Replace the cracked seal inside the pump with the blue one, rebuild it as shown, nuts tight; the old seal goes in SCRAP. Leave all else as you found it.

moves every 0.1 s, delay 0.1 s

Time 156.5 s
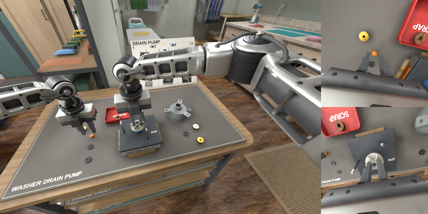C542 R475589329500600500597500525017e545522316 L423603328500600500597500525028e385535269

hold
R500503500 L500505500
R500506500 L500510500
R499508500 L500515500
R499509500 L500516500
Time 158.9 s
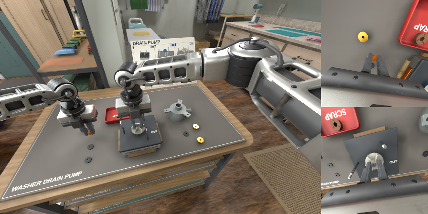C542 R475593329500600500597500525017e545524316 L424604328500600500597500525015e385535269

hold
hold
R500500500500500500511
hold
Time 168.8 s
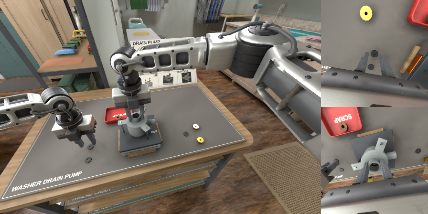C542 R475584329500600500597500525033e545518315 L427607316500600500597500525034e381536263

R500503500 L500512500
L500507500
hold
L500501500
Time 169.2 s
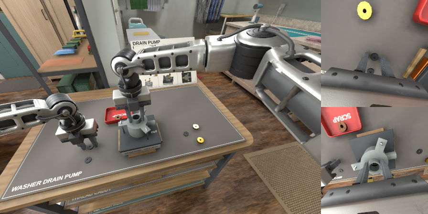C542 R475585329500600500597500525033e545519315 L427611316500600500597500525034e381537263

L500500500500500500485
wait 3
L500500500500500500495
hold
hold
L500496500
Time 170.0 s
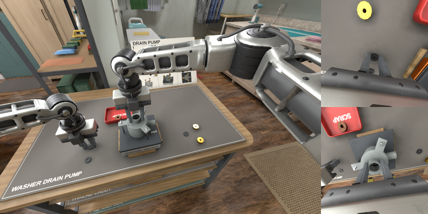C542 R475585329500600500597500525033e545519315 L427611316500600500597500525023e381537263

L500491500
L500487500
L500485499
L500488500
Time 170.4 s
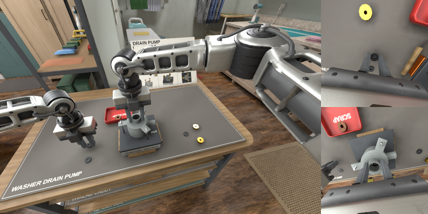C542 R475585329500600500597500525033e545519315 L427606316500600500597500525023e381536263

L500493500
R500500500 L500497500
hold
hold
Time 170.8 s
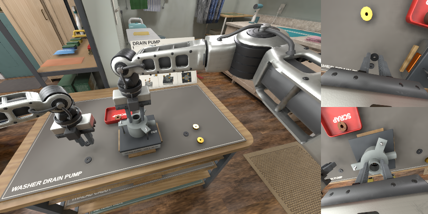C542 R475585329500600500597500525033e545519315 L427604316500600500597500525023e381535263

hold
R500502500
R500504500
R500504500
R500503500500500500517
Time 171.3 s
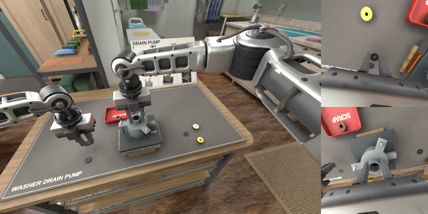C542 R475586329500600500597500525033e545519315 L427604316500600500597500525023e381535263

hold
hold
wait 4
R500495500
R500490500 L500499500
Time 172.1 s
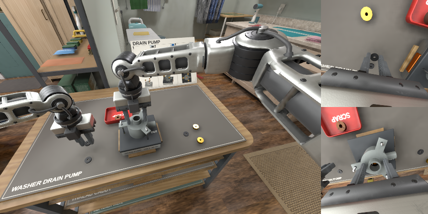C542 R475586329500600500597500525050e545519315 L427604316500600500597500525023e381535263

R500483500 L500494500
R502480500 L501487500
R510483500 L503475501
R521488501 L507464502
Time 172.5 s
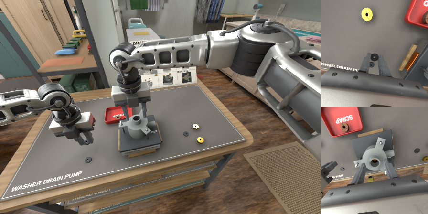C542 R476579329500600500597500525050e547516315 L427600316500600500597500525023e380533263

R534493502 L517457504
R543498503 L527456507
R549503503 L537463510
R551506503500500500484e547500491 L545473512e527485532
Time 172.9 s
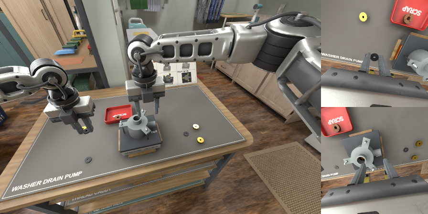C542 R491577330500600500597500525050e564515314 L436582318500600500597500525023e386526270

R551510503e545502489 L549484513e533488532
R549515503e542506487 L547492513
R545523502 L538501511
R540530502 L527508508
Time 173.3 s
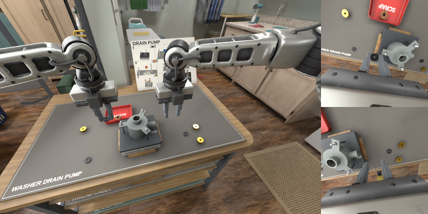C542 R513582331499600500597501525034e583517308 L456575324500600499597501525023e399523282

R531536501 L514514504
R521538501 L504515501
R511532501 L500513500
R505524501 L499508500
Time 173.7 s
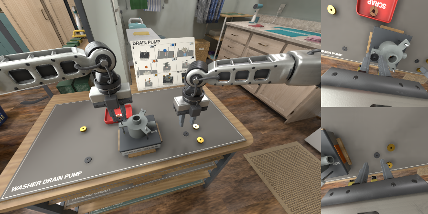C542 R525597332500600500597500525034e590525306 L461581325500600499597500525023e402525284

R502516500 L499504500
R501509500
hold
hold
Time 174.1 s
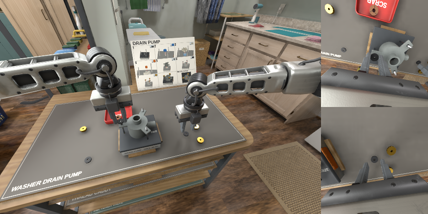C542 R526603332500600500597500525034e590527306 L461582325500600500597500525023e402526284

hold
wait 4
R499505500 L500505500
R499510500 L501509500
R500514500 L500510500
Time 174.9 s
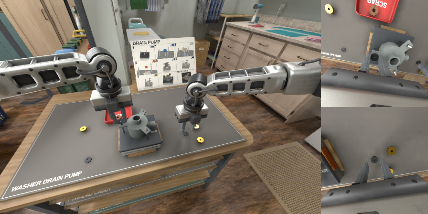C542 R526605332500600500597500525034e589528306 L461584325500600500597500525023e402527284

R500516500 L500507500
R500513500 L500504500
R500507500
R500503499
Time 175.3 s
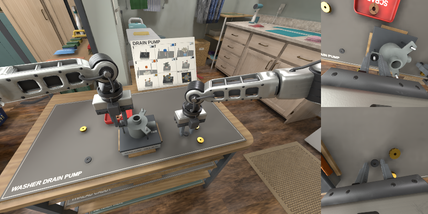C542 R526610332500600500597500525034e589530307 L461586325500600500597500525023e402528284

hold
hold
R500500500500500500485
hold
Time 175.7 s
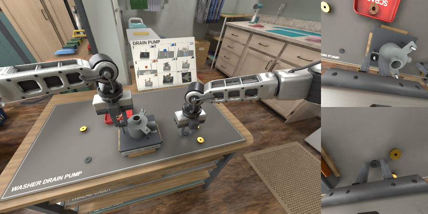C542 R526611332500600500597500525029e589530307 L461586325500600500597500525023e402528284

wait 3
R500500500500500500495
hold
R500496500
R500491500e501492500
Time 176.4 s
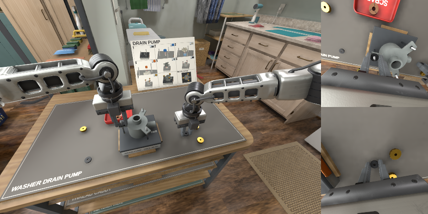C542 R526611332500600500597500525023e589530307 L461586325500600500597500525023e402528284

R500487500
R500485500
R500488500
R500493501
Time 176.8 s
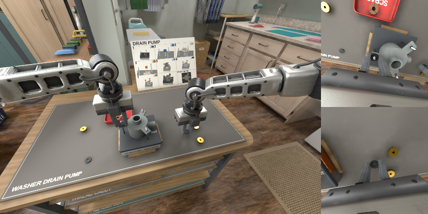C542 R526605332500600500597500525023e589527306 L461587325500600500597500525023e402528284

R500497500
hold
R500500500
hold
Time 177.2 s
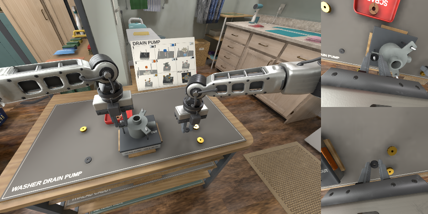C542 R526604332500600500597500525023e589527306 L461587325500600500597500525023e402528284

L500500500500500500511
hold
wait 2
R500499500
R500495500
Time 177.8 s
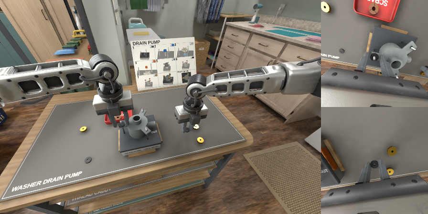C542 R526604332500600500597500525023e589527306 L461587325500600500597500525034e402528284

R500488500 L500499500
R497478499 L500495500
R493468498 L500489500
R486461495 L499483500
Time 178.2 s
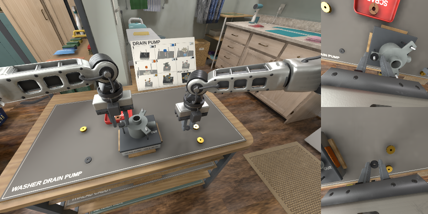C542 R525597332500600500597500525023e590523306 L461585325500600499597500525034e402527284

R477459492 L498479499
R467464489e475481510 L492482494
R459472487e468482512 L483488488
R454481485e462487513 L473495480
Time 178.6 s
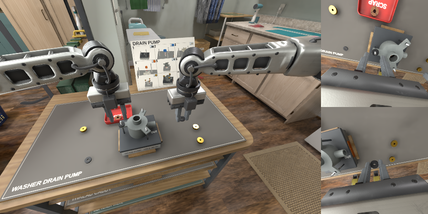C542 R513581328500600500597500525023e580515309 L459578324500600500597500525034e398524281

R452488484e458491512 L465500474
R453495485 L461506472
R457500486 L460513472
R468506489 L464524474
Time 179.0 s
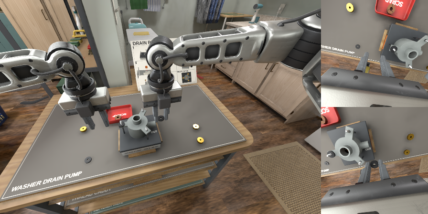C542 R493576321500600500597500525023e562512314 L443578313500600500597500525034e384525267

R479510493 L469533477
R490513497 L478538483
R497514499 L486540490e492511486
R500511501 L493534495
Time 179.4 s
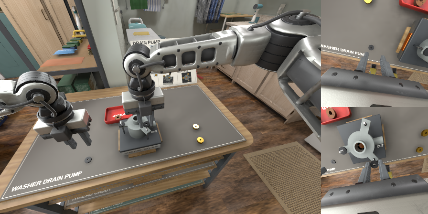C542 R485581318500600500597500525023e557515315 L432593304500600500597500525034e377531257

R500507500 L496525498
R500504500 L498516499
R500501500 L500509500
hold
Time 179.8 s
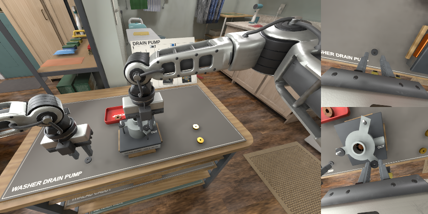C542 R485584318500600500597500525023e556516315 L430603303500600499597500525034e377534256

hold
hold
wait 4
R500505500 L500505499
R500509500 L500510499
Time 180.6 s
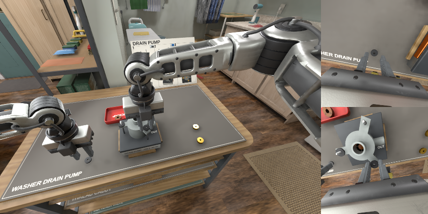C542 R485584318500600500597500525023e556517315 L430603303500600500597500525034e377535257

R500509500 L500515499
R500506500 L500516500
L500512500
R500501500 L500507500
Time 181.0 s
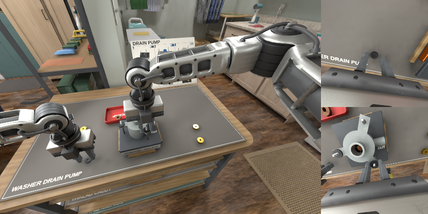C542 R485587318500600500597500525023e556518315 L430610303500600499597500525034e377537257

L500503500
hold
hold
L500500500500500500485
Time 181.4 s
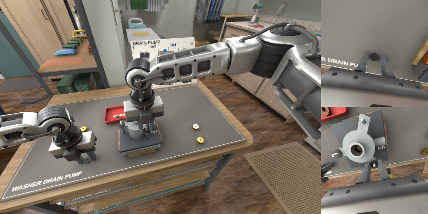C542 R485587318500600500597500525023e556518315 L430611303500600500597500525034e378537257

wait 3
L500500500500500500495
hold
hold
L500496500
L500492500
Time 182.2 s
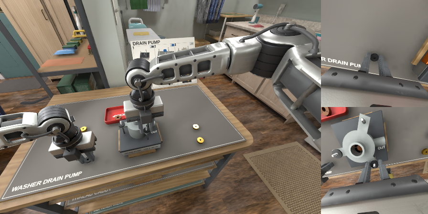C542 R485587318500600500597500525023e556518315 L430611302500600500597500525023e377537257

L500487500
L500485500
L500488500
L500493500
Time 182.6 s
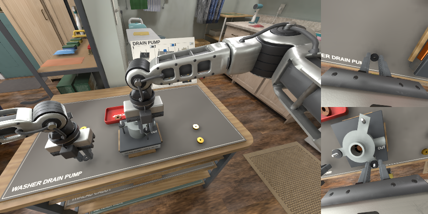C542 R485587318500600500597500525023e556518315 L430605303500600500597500525023e377535256

L500497500
L500499500
hold
hold
R500500500500500500511
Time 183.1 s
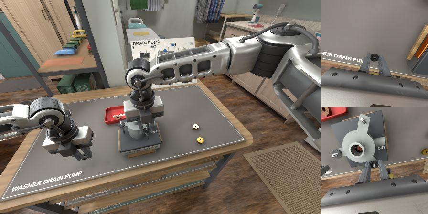C542 R485587318500600500597500525023e556518315 L430604303500600500597500525023e377535256

hold
hold
hold
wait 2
R500498500 L500497500
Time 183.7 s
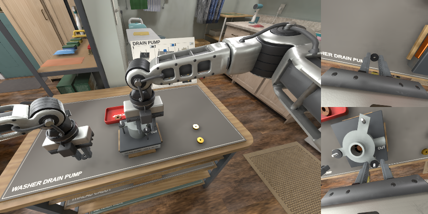C542 R485587318500600500597500525034e556518315 L430604303500600500597500525023e377535256

R500493500 L500491500
R500486500 L503481502
R501480500 L506471505
R506479501 L513464511
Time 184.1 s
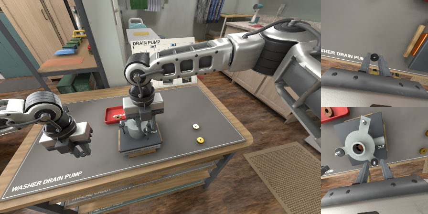C542 R485581318500600500597500525034e557515315 L432596304500600500597500525023e377532257

R515484501 L523461519
R527491502 L532465526e523483534
R540496503 L537472530e530483538
R548501503e546499488 L540480532e534489539
